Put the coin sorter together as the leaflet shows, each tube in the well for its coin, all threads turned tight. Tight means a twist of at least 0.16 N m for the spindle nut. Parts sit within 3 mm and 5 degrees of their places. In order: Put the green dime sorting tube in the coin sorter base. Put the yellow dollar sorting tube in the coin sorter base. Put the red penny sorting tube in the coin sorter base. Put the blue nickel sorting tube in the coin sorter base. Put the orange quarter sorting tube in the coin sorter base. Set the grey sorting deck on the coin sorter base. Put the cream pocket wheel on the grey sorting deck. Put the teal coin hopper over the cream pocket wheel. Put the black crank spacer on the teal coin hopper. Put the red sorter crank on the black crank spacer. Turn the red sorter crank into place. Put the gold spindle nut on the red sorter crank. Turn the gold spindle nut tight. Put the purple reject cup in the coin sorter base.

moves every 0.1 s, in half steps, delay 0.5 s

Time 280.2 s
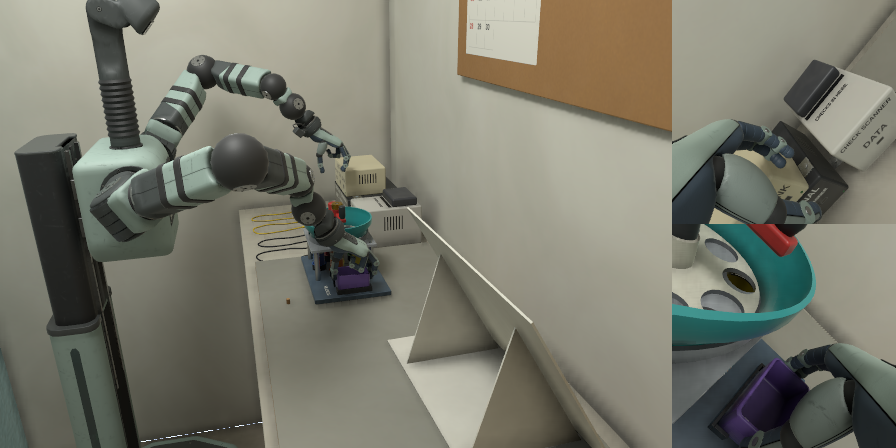C521 R502644543493599514598504519065t513502605i520580606m505579605r492537547e459561476 L493610646500600500402500483045t512490605i520432605m506432605r491466555e407543665

hold
Rt500499500i500501500m500501500
Rm500501500
Rt500495500i500503500m500505500
Rt500492499i500504500m500508500r500499504
Rt500493498i500505499
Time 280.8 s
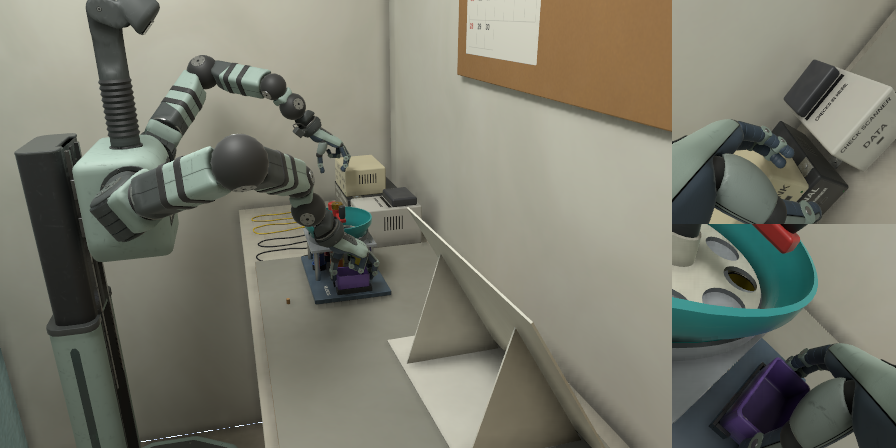C521 R502644543493599514598505519069t513500605i520582605m505581605r492537547e459561476 L493610646500600500402500483045t512490605i520432605m506432605r491466555e407543665

Rt500495499i500504499m500503500r500499504
Rr500499504
Rr500499504
Rr500499503
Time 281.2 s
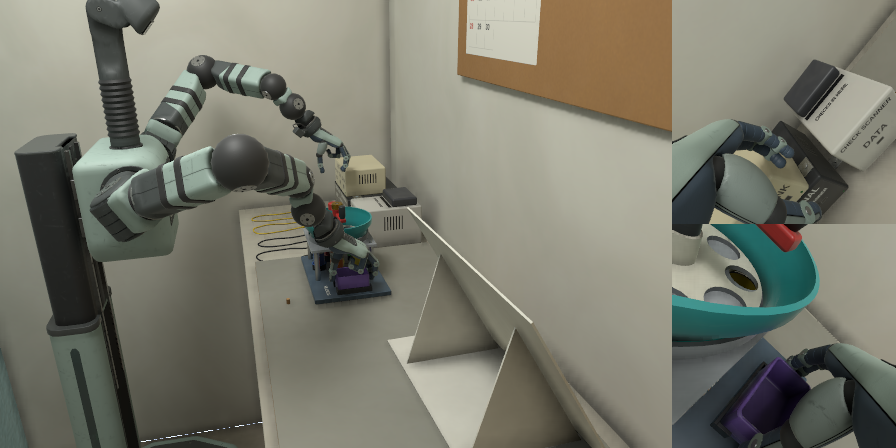C521 R502644543492599514598505519078t513495605i520585605m505586605r492536548e459561476 L493610646500600500402500483045t512490605i520432605m506432605r491466555e407543665

Rr500499502
hold
hold
hold
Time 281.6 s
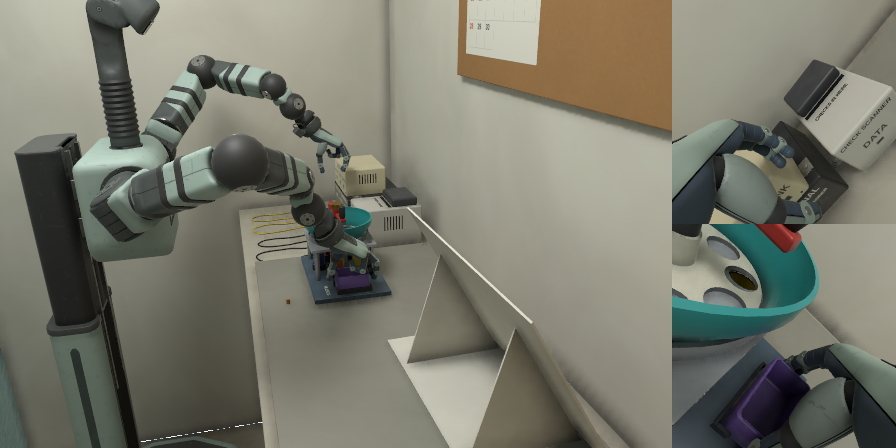C521 R502644543492599514598505519081t512490603i520589604m505589605r492535553e459561476 L493610646500600500402500483045t512490605i520432605m506432605r491466555e407543665

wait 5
R500484498
R505456495500498500500
R523436484496490497500
R547432465495480495500
R565434452493474493500
R570438447491472492500
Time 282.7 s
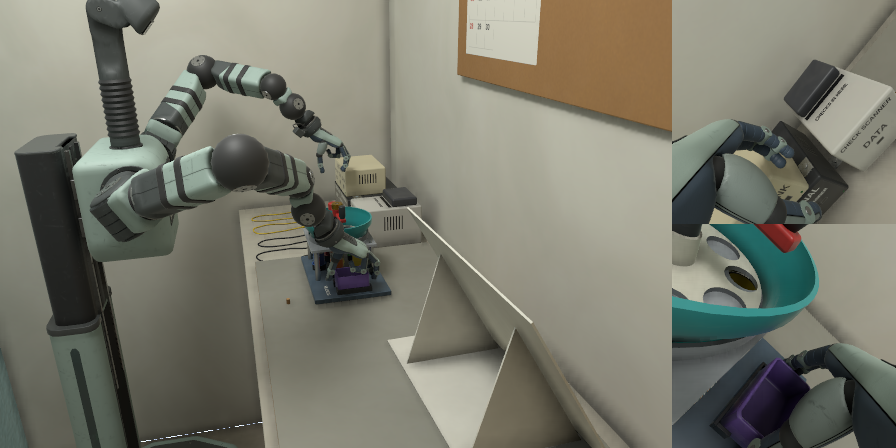C521 R502642543492599514598505519081t512490603i520589604m505589605r492534555e459560476 L493610646500600500402500483045t512490605i520432605m506432605r491466555e407543665

R570438447491470492500
R570436449491470492500
R565440450491472492500
R560446456491476492500
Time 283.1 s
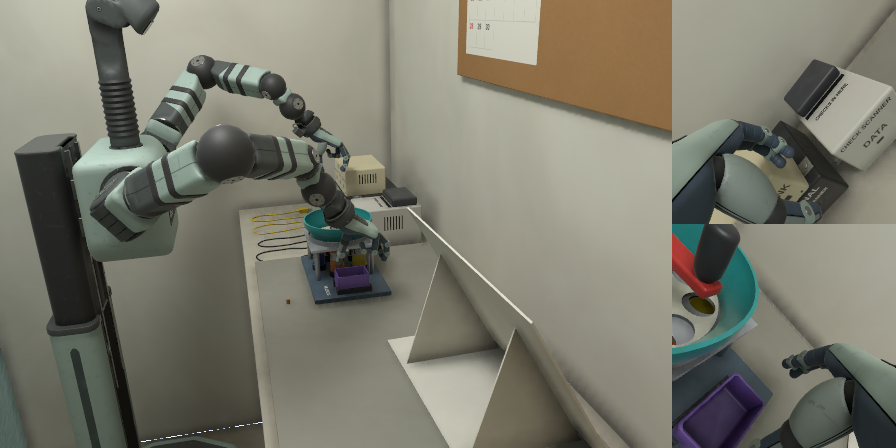C521 R511629537494599510595503531081t512490603i520589604m505589605r492534555e454556471 L493610646500600500402500483045t512490605i520432605m506432605r491466555e407543665

R542460467493482495500
R519482485
R503496496500498498500
hold
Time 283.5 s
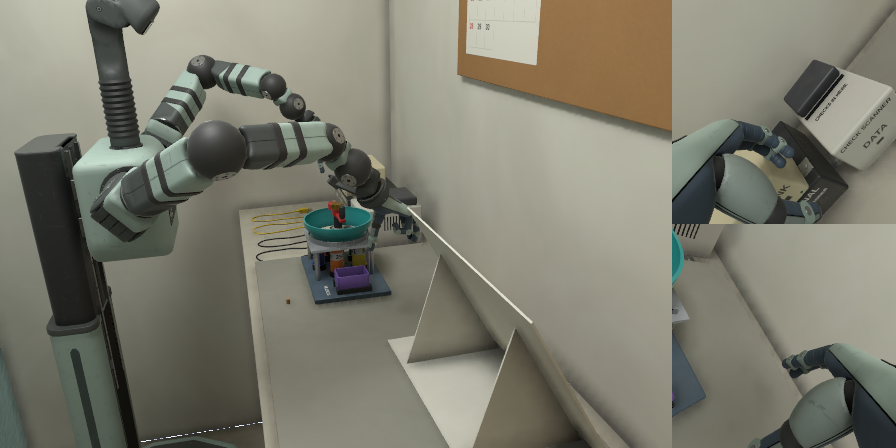C521 R527616525498600503586501551081t512490603i520589604m505589605r492534555e452553471 L493610646500600500402500483045t512490605i520432605m506432605r491466555e407543665

hold
hold
hold
hold
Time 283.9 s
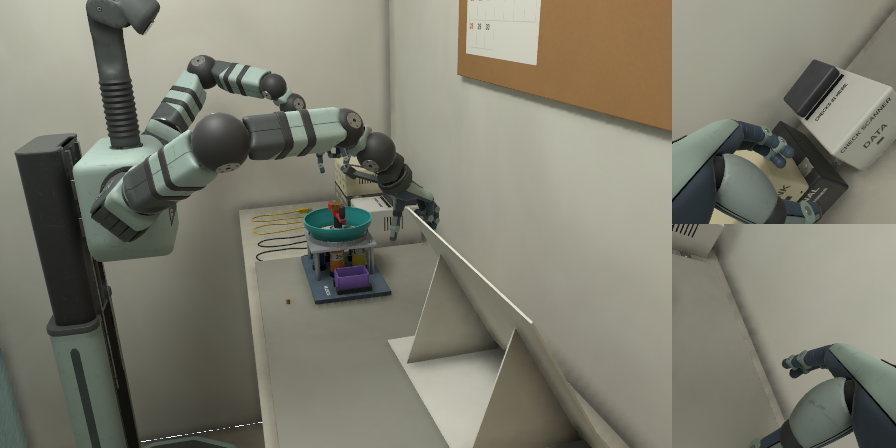C521 R533610521500600500582500558081t512490603i520589604m505589605r492534555e453552474 L493610646500600500402500483045t512490605i520432605m506432605r491466555e407543665

hold
hold
hold
hold
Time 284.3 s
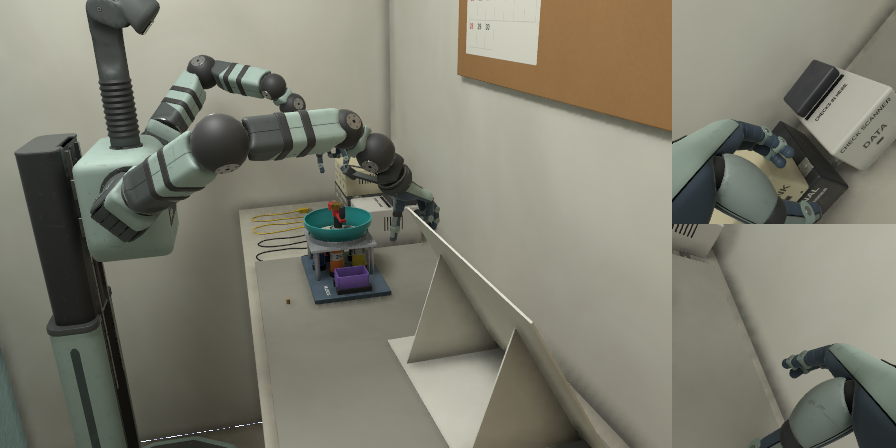C521 R533611521500600500582500558081t512490603i520589604m505589605r492534555e453552473 L493610646500600500402500483045t512490605i520432605m506432605r491466555e407543665

hold
hold
hold
hold
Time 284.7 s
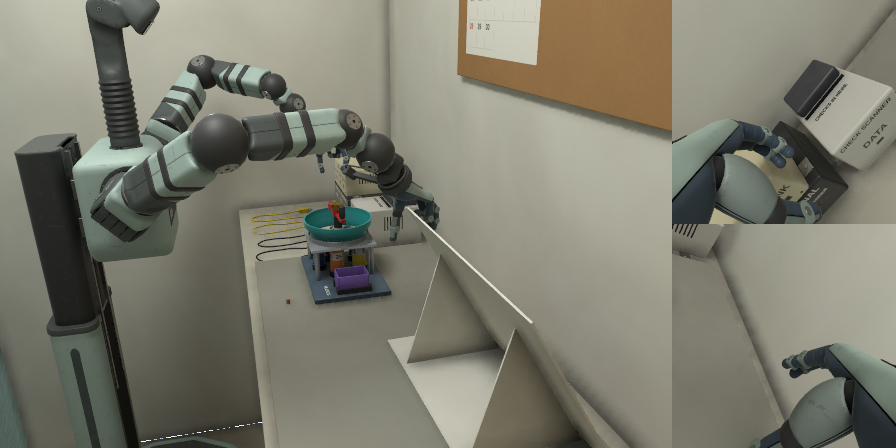C521 R533611521500600500582500558081t512490603i520589604m505589605r492534555e453552473 L493610646500600500402500483045t512490605i520432605m506432605r491466555e407543665

done
